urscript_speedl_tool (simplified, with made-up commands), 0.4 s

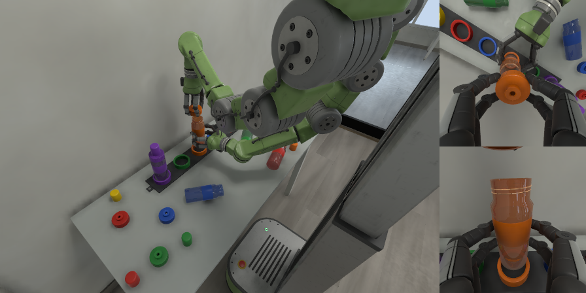R -83 638 762, -76 17 63, 64 0 77, 50, tips 19 -33 146, 18 33 146, -18 33 146, -18 -33 146. L -92 506 759, 0 100 -1, -18 -1 -98, 39, tips 19 27 145, 18 -27 146, -18 -27 145, -18 28 146. Base. Camera 1507, 2 69 73, 100 -2 0

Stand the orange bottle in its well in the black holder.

right: speedl(in_tool([0.000, 0.000, 0.000, 0.00, 0.00, 0.00]), a=5)
right: rq_move(184)
right: set_thumb([0.000, 0.000, 0.000])
right: set_index([0.000, 0.000, 0.000])
right: set_middle([0.000, 0.000, 0.000])
right: set_ring([0.000, 0.000, 0.000])
left: speedl(in_tool([0.009, -0.009, -0.001, 0.01, 0.00, -0.02]), a=5)
left: rq_move(206)
left: set_thumb([0.000, 0.000, 0.000])
left: set_index([0.000, 0.000, 0.000])
left: set_middle([0.000, 0.000, 0.000])
left: set_ring([0.000, 0.000, 0.000])
set_base([0.000, 0.000, 0.000])
